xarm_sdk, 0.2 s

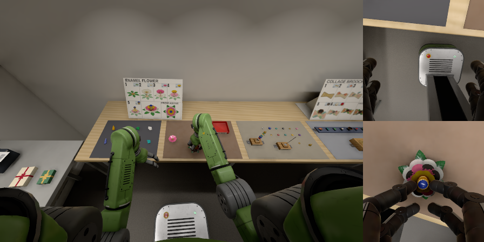R 453 -123 41, 0 0 -100, 34 -94 0, 17, tips 19 -17 146, 18 16 146, -18 14 145, -18 -14 145. L 344 182 104, 0 0 -100, 0 -100 0, 126, tips 18 74 147, 18 -74 147, -18 -74 147, -18 74 147. Base. Camera 108 -5 733, 63 -4 -78, -6 -100 0
right.set_servo_cartesian([452.5, -123.2, 41.2, -179.9, 0.0, 20.2])
right.set_gripper_position(114)
right.move_thumb(18.6, -16.6, 145.8)
right.move_index(18.4, 16.3, 145.6)
right.move_middle(-18.4, 13.5, 144.8)
right.move_ring(-18.4, -13.5, 144.8)
left.set_servo_cartesian([343.7, 181.7, 103.5, 180.0, 0.1, 0.0])
left.set_gripper_position(850)
left.move_thumb(18.4, 74.0, 146.6)
left.move_index(18.4, -74.1, 146.5)
left.move_middle(-18.4, -74.1, 146.5)
left.move_ring(-18.4, 74.1, 146.5)
base.move(0.0, 0.0, 0.0)

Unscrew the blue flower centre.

right.set_servo_cartesian([451.8, -118.9, 41.6, -179.9, 0.1, 8.7])
right.set_gripper_position(136)
right.move_thumb(18.6, -18.3, 146.6)
right.move_index(18.4, 18.3, 146.6)
right.move_middle(-18.4, 17.2, 146.1)
right.move_ring(-18.4, -17.2, 146.1)
left.set_servo_cartesian([343.6, 181.9, 103.4, 180.0, 0.0, 0.0])
